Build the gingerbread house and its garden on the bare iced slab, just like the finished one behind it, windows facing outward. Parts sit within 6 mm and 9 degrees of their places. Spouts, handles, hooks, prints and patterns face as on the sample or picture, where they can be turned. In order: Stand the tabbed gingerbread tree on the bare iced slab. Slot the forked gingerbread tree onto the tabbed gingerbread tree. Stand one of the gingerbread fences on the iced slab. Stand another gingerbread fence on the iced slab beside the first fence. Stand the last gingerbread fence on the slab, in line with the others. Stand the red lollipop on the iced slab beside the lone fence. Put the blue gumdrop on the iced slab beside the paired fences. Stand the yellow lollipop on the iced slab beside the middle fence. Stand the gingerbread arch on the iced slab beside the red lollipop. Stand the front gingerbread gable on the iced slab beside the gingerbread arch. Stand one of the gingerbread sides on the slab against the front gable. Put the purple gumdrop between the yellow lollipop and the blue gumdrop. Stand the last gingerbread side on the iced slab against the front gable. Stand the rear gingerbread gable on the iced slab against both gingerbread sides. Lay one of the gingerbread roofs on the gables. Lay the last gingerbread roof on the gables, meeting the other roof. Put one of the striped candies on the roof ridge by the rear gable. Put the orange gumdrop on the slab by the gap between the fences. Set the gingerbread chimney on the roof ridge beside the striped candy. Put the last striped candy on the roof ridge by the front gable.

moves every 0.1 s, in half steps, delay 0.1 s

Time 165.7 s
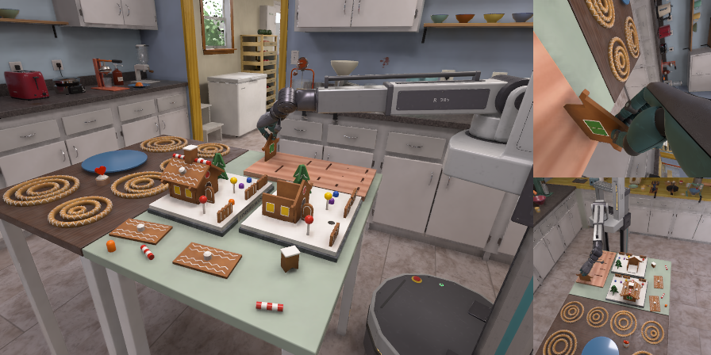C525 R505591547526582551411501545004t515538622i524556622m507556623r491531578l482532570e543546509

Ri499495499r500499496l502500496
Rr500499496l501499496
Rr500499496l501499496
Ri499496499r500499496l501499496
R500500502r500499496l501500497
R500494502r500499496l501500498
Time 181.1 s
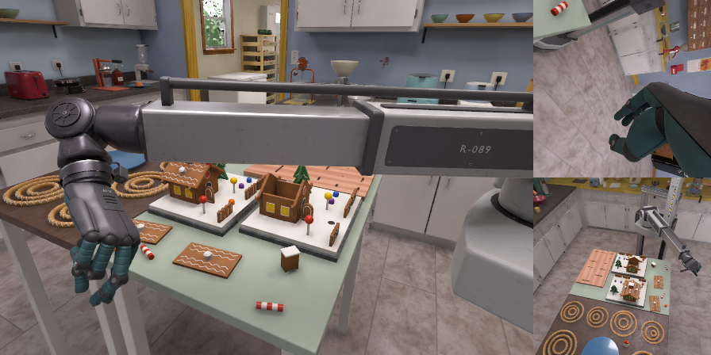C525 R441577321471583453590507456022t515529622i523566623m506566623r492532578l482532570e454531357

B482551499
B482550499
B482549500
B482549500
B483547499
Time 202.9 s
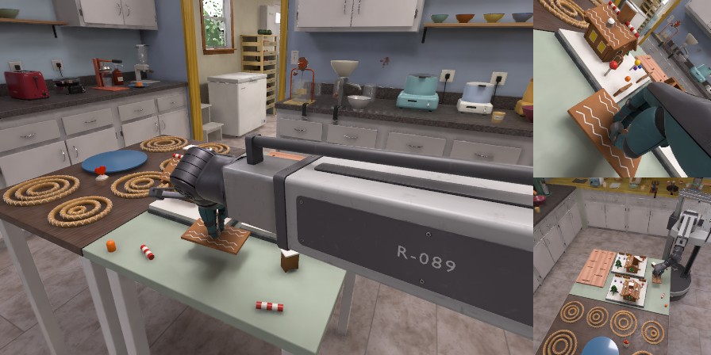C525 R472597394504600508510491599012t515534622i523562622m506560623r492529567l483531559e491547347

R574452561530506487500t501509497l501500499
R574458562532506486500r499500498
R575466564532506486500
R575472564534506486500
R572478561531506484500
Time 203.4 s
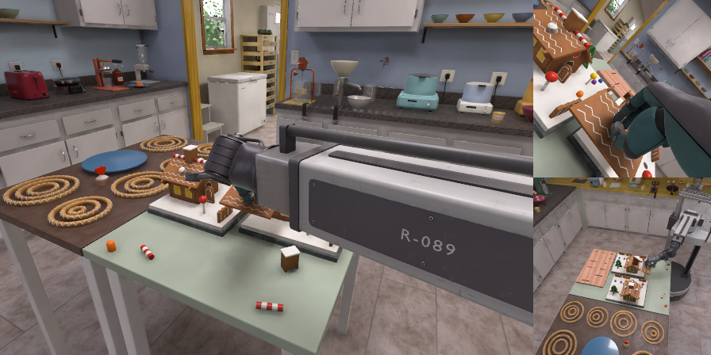C525 R492584411515593534513464592011t516535621i523562622m506560623r492529565l483531557e502545351

R564488555528506487500
R549500542520506491500
R531510526513504493500
R513512513507502496500t499509497r500500498
R504508507504500499500
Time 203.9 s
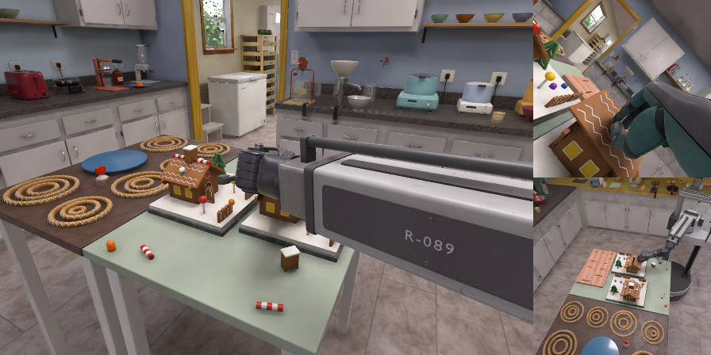C525 R507582424526582551513445582011t516534621i523562622m506560622r492529565l483531557e510552356

hold
hold
R500500500
hold
R500502500500500498500
R498508500503498493500
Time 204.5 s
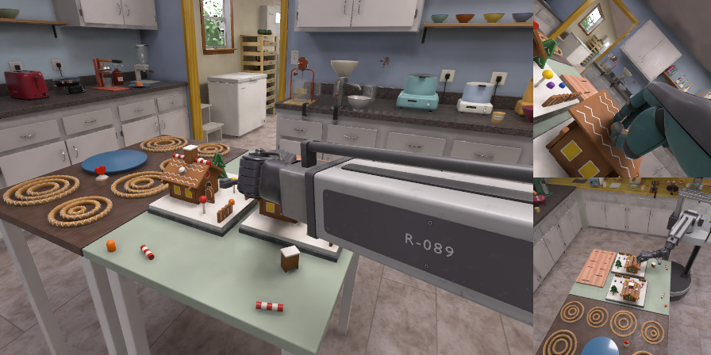C525 R507583424526581553512443581011t515535621i523561622m506560623r492529564l483531557e511553356

R496512499504498491500
R498514499
R500514502501500498500
R501512504
R501508504t500507498m500496498r500500499
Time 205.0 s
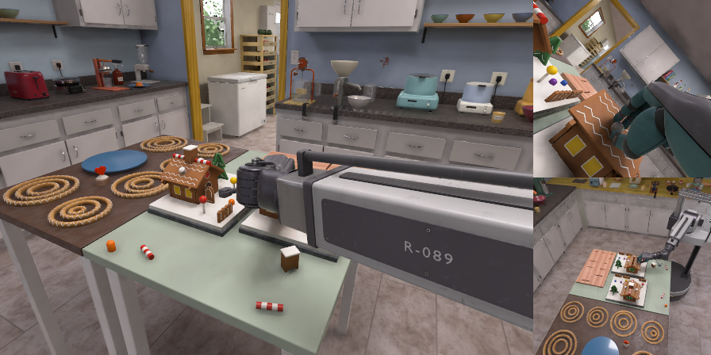C525 R507586424530578555509441580011t515535621i523561622m506560623r492529564l483531557e510557356

Rt500502500i500499500m500499500l501500500
R500500502t500499500i500501500m500501500r499500500l499500500
R500498502r499500500l500500501
Rt500499500i500501500m500501500r499500500l500500501
Rt500499500i500501500r501500500l501500500
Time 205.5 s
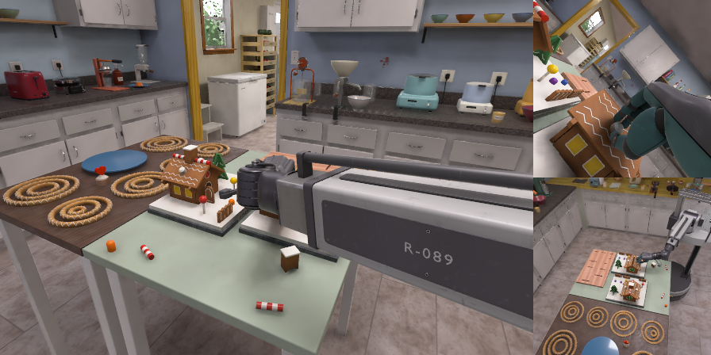C525 R507586424530578555509441580014t515533622i523563622m506561623r492528564l482531557e510558356

Rt500497500i500503500m500503500
Rt500492500i500508501m500508500r500500503l500500502
Rt500492500i500509501m500509500r499501506l500500509
Ri500506500l500500506
Rr499502509l500501509
R498498500i501500500m501501500
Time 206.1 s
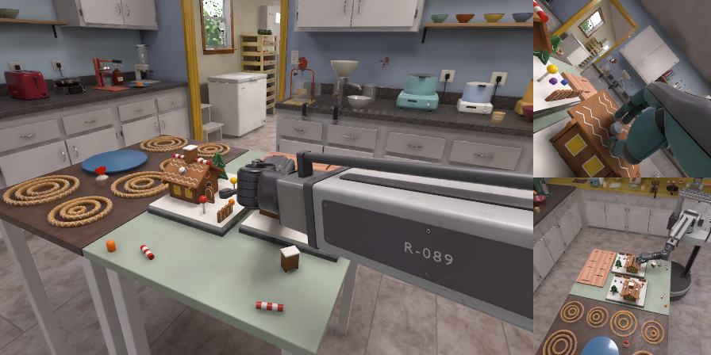C525 R507586424530578555509441580032t515525622i523572623m506570623r492529570l482530563e510558356

R490486494498500500500r500502505l500501506
R478474485497504503500r500501502l500501502
R447478476489512507500l500501502
R417492472483520508500t500502500i500496500m500498500r500500501l500501502
R402506470480522511500t500501500i499497500m500499500
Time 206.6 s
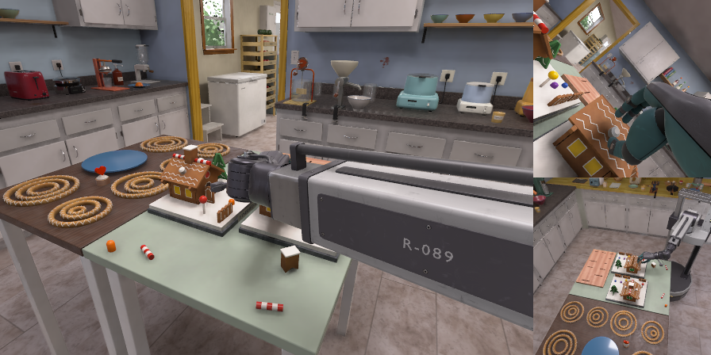C525 R502582421530581551513444582033t515524622i524572623m507571623r491531577l482532569e504553355

R400512470478524513500t501506499i499495499m500497499r500500499l501500500
R402516470479524515500t500501500i500498500m500498500r500500499l500500501
R400518470481524517500i500498500m500499500
R405522471481524517500t500503500i500497500m500498500r500499499l501500500
R405524471482524519500t500500501i500500499m500499500r499500500l500501501
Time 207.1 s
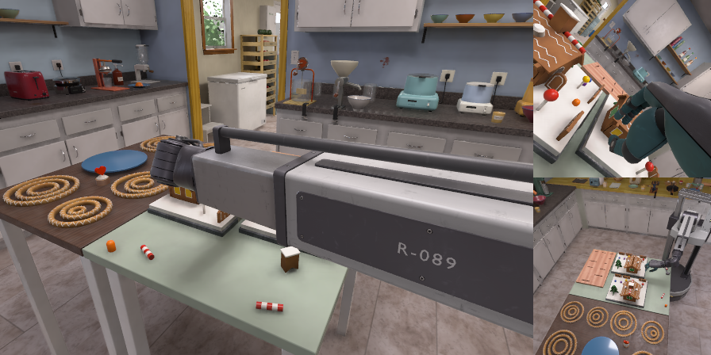C525 R473586410527592527540463584026t515526622i524567623m507569623r491531578l482532570e470547358

R405526471484522518500t500502500i500499500m500499500r500500499
R406528469484522518500t499500500i500502500r500501500
R409532470484522520500r501500500
R409536472486522520500l501500500
R413542471488522519500r500499500
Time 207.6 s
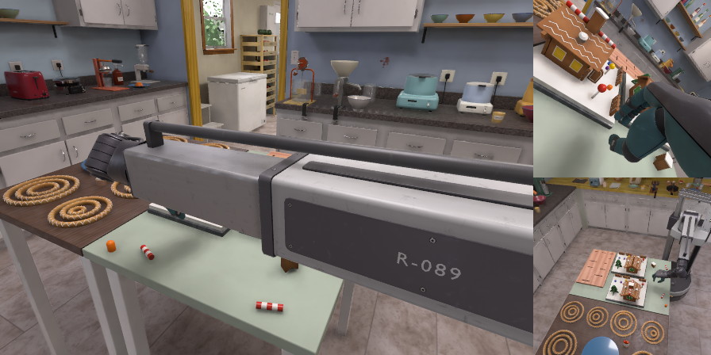C525 R450593402516598511560482578024t515528622i523567623m507567623r491532578l481533571e450547360

R420546474488520519500
R433548479490516517500
R451548483493512514500t501500500
R473540490496508509500
R489530496
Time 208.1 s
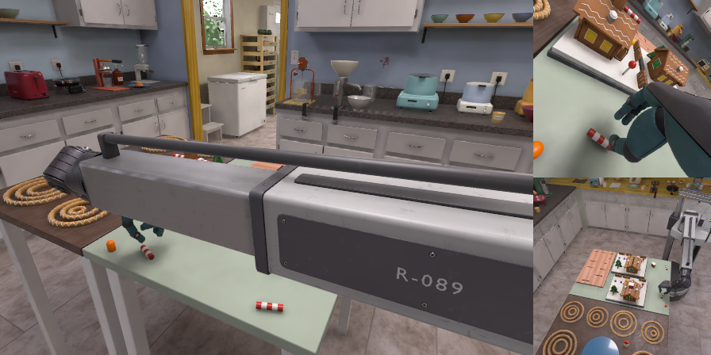C525 R430605395502600501573498568024t515528622i523567623m507567623r492531579l482532570e433553361

hold
R500504502
hold
hold
R500510502t500502500i500499500m500499500
R500522502r500500499
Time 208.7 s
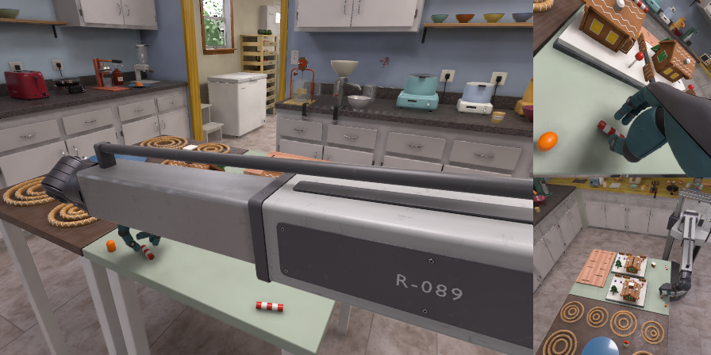C525 R428610394500600500574500567024t515528622i523567623m507567623r492531579l482532570e432556361

R500524502t500507498i500497499m500497499r500500497l501500498
R500520502t500501500i500498500m500498500r500500499l500500501
Rt500502499i500499500m500499500l501500500
R502502501t500505499i500498500m500498500r500499497l501499498
Rt500500501i500500501m500498500r499500500l500500501
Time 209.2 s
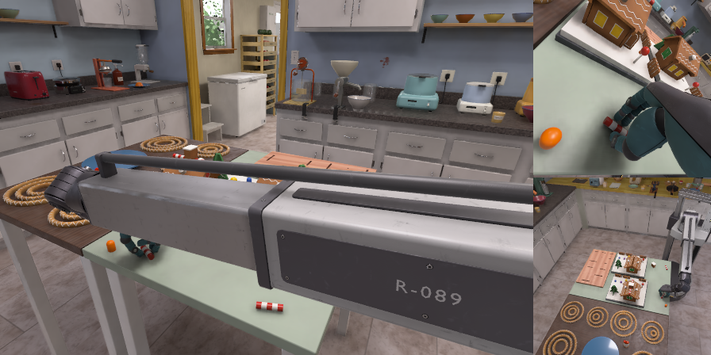C525 R428614394500600500574500567018t515532621i523565623m507565623r492531578l482532570e432561361

Rt500501501i500497500m500496500r500500501
R500500502t500501501i500496499m500496500
Rt500504500i500495499m500496500
Rm500496500
Rt499500500i500503501m500501500
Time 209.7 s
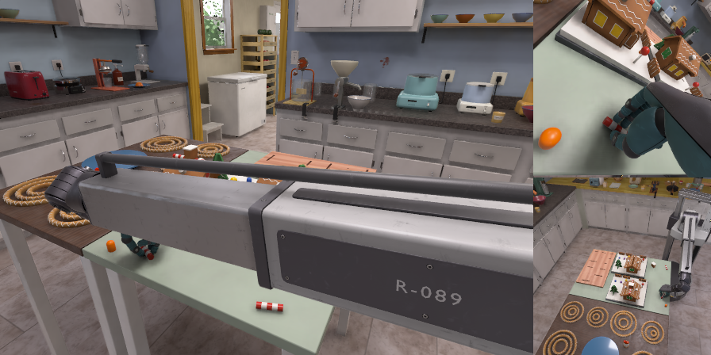C525 R428614394500600500574500567011t515535622i524560622m507560623r492531578l482532571e432561361

Rt500504498i500501500m500499499r500500498l501500499
Rt501509496i499499499m499496498r500499496l502499496
Rt501508497
Ri499497499r500499496l502499496
Rm500495498r500499496l502499496
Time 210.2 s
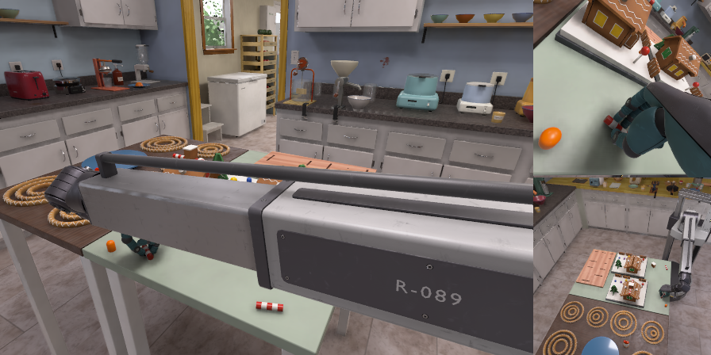C525 R428615394500600500574500567009t516537621i523562622m506560622r492530576l483531567e432561361

Rr500499496l501499496
Rr500499496l501499496
R500496502i500497500r500499496l501500497
R500484502r500499496l501500497
R503470503t500506498r500499496
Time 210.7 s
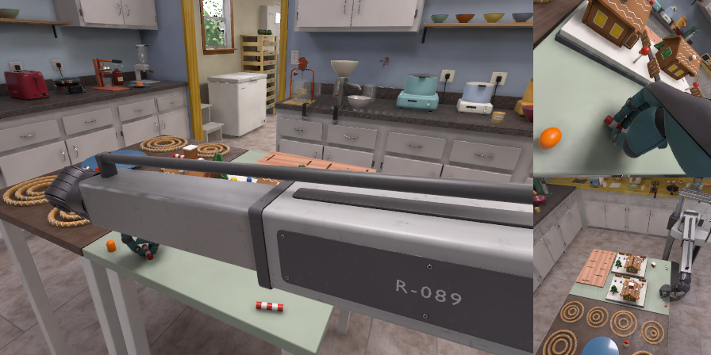C525 R428614394500600500574500567009t516537621i523562622m506560622r492529571l484530561e432561361

R515454511500498500500
R531442519500494500500i500496499r500500496l500501499
R551436531500490500500
R567436540500488500500
R575442546500488500500t499507498r500500497l500501499
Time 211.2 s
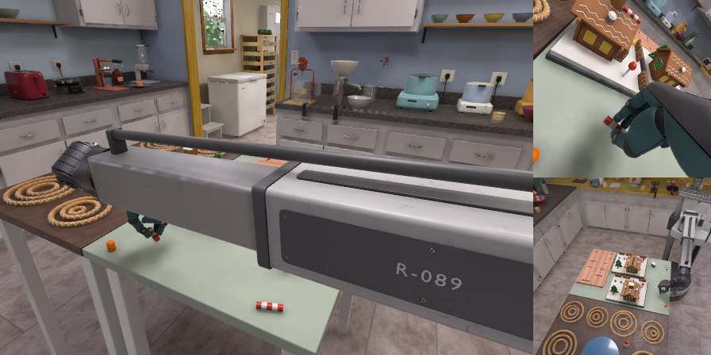C525 R434602398500600500572500570009t516537621i524561622m506559622r492528567l484530558e439550364

R582448550500486500500
R582456552500484500500
R585460554500484500500
R585462554500484498500
R587464553500484498500
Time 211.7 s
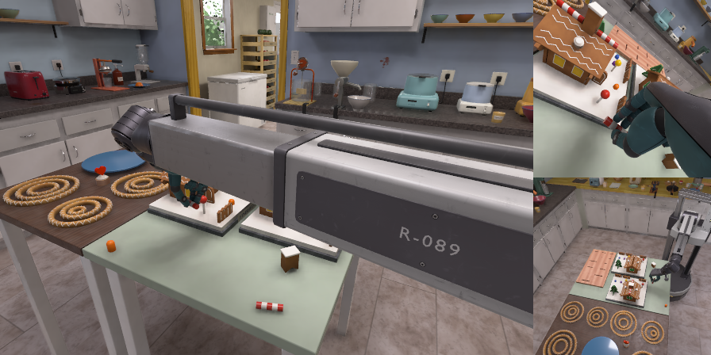C525 R455588411500600500561500579009t515537621i524560622m506559622r492528565l483531556e461538372

R589468553500484500500
R587470553502486500500
R589472555502484500500
R589476555500484500500
R589478555500484500500
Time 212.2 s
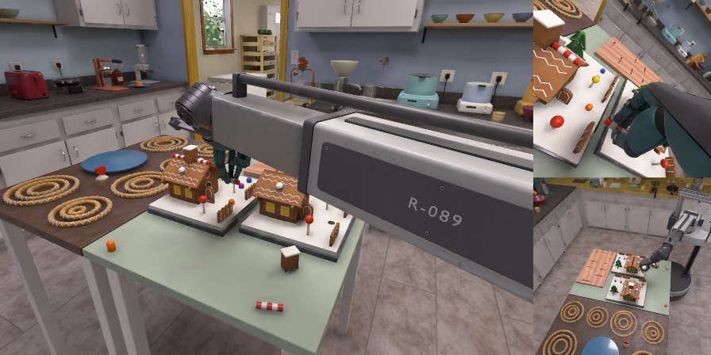C525 R481579426500600499548500588008t515537621i524560622m506559622r492528565l483531556e490529384

R585482554502484500500
R578488549501486498500
R565494540500490498500
R546502528500492500500
R525510517t501507498i499498500r499501498
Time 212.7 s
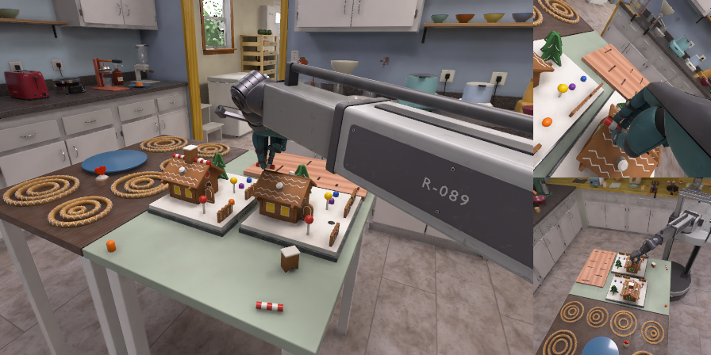C525 R500576438501600499537500593008t515537621i524560622m506559622r492528565l483531556e506527391

hold
R503504503
Ri500496499m500494498
hold
R500502500
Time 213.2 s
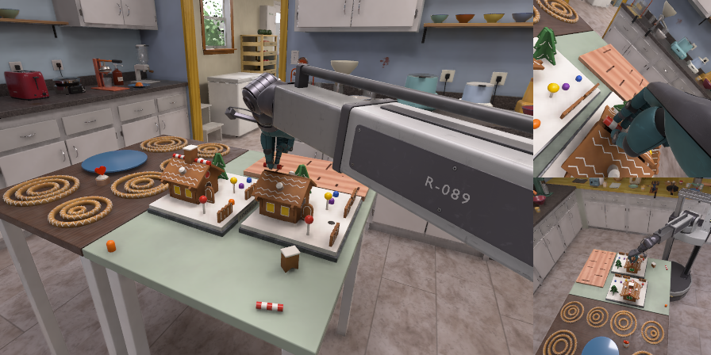C525 R503577440501600500535500594008t515537622i523561623m506559622r492529564l483531556e510528392

R502508501503502503500
R504512501504504507500
R504514501
R502512501
R500508502500500502500
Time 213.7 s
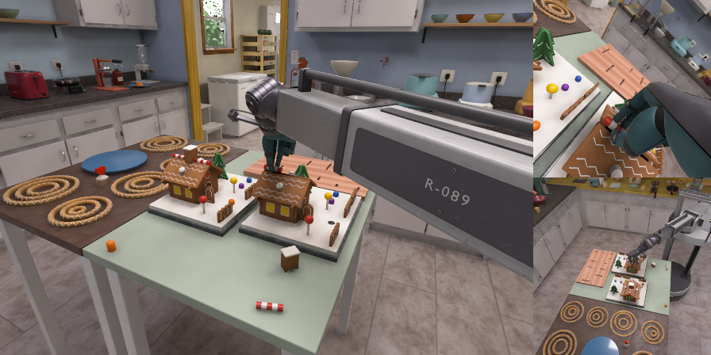C525 R504579440498600501537500593008t515536622i524560622m507559622r492529564l483531556e511530392

R499504502t500506498i500498500m499496499r500500499
Rt500502500i500499500m500499500
R500500500t500499500i500501500m500501500r499500500l499500500
R500500500r499500500l499500500
Rt500499500i500501500m500501500r500500499l501500500
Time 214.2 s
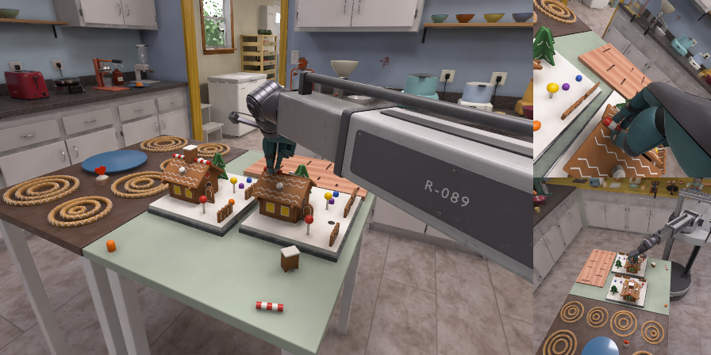C525 R504580440497600501537500593010t516535622i524561623m506559623r492529564l483531556e512531391

Ri500501500m500501500r501500500l501500500
Rt500497500i500503500m500503500
Rt500494500i500506500m500506500r500500503l500500502
Rm500506500l500500508
Rr499501509l500500510
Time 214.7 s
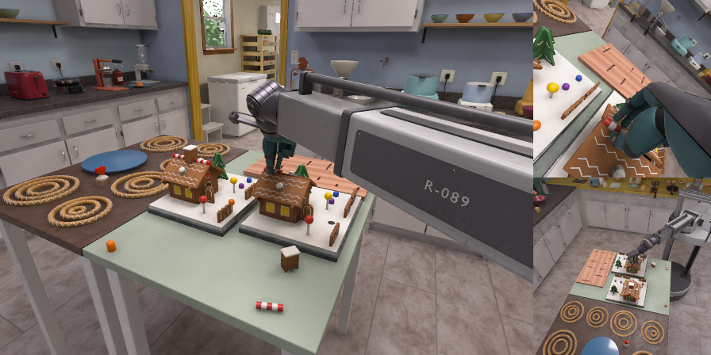C525 R504580440497600501537500593017t515532622i524564623m507563623r492529565l483531556e512531391

Ri500501500l500501510
R498496500t500499499m500501500
R496480499500498500500t500495499i500504500m500504500r500501503l500501504
R485466495500494500500t500495500m500505500r500501503
R455468482500482498500l500501502
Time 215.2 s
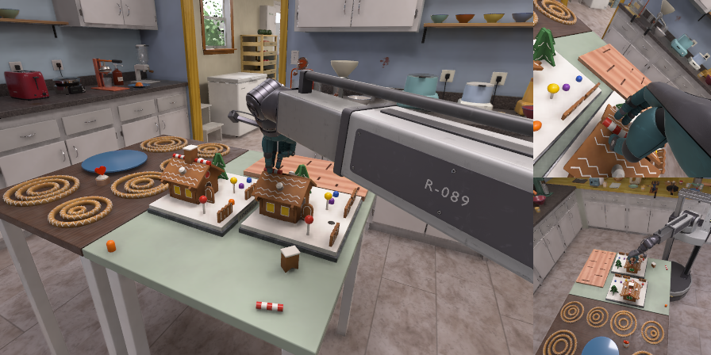C525 R503578440497600502536500593026t515527622i524568623m507568623r491530575l482532567e512530391

R422482467500468498500l500501502
R404496461500460500500
R400504458500458500500
R402512460500460500500l500500501
R402516460500460500500
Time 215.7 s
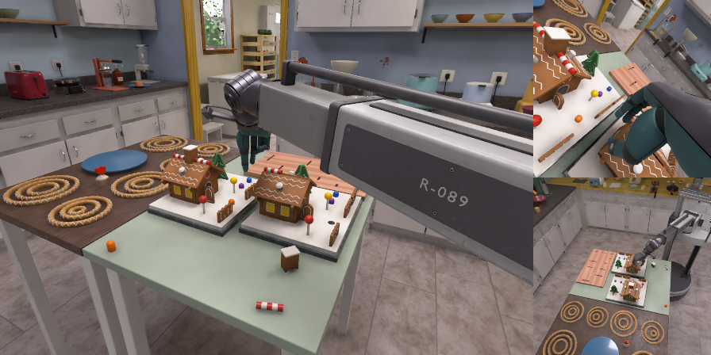C525 R484574432498600501510499600033t515523622i524571623m507572623r491531578l482533569e501526384

R402518460498460500500
R402522460498460500500
R404524459500460500500
R402526460500460500500
R402528460500460500500
